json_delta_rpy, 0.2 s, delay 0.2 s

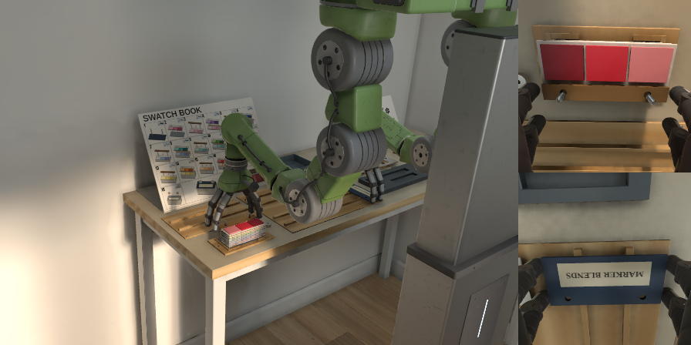R 440 -292 15, 0 0 -100, -100 -2 0, 116, tips 19 -66 147, 18 66 147, -18 66 147, -18 -66 147. L 448 199 48, 0 0 -100, -2 100 0, 126, tips 18 72 147, 18 -72 147, -18 -71 147, -18 71 147. Base. Camera -585 902 711, 73 -56 -39, -59 -81 4

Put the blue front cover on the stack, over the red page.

{"right": {"position": {"x": -0.3, "y": 4.0, "z": 19.3}, "rotation": {"roll": 0.0, "pitch": 0.0, "yaw": -0.5}, "grip": 0.81}, "left": {"position": {"x": -0.3, "y": 3.2, "z": 19.4}, "rotation": {"roll": 0.1, "pitch": 0.0, "yaw": 0.5}}}
